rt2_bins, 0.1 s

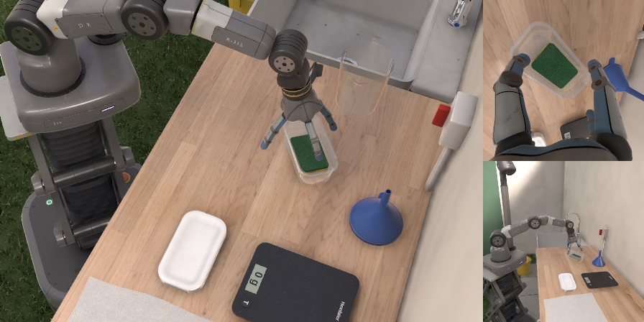R 399 458 112, 21 20 -96, 97 -14 19, 123, tips 0 -68 123, 56 0 130, 0 68 123, -96 0 108. Camera 1084 -30 1224, -50 25 -83, 39 92 3

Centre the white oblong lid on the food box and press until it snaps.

0 133 114 128 121 130 137 7 128 128 128 126 128 128 128 128 128 128 128 128
